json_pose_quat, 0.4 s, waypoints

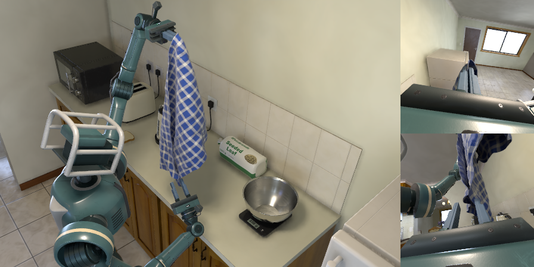R 345 186 269, -35 68 64, 89 45 0, 34. L 354 299 864, 60 -80 -4, -80 -60 -9, 2. Camera 351 -957 1321, 6 82 -57, 100 -6 2
{"right": {"position": [0.345, 0.186, 0.269], "rotation": [0.773, -0.222, -0.359, -0.474], "gripper": 0.034}, "left": {"position": [0.354, 0.299, 0.864], "rotation": [0.281, 0.631, -0.350, 0.632], "gripper": 0.002}}

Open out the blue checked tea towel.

{"right": {"rotation": [0.773, -0.221, -0.360, -0.473]}, "left": {"rotation": [0.282, 0.631, -0.350, 0.632], "gripper": 0.000}}
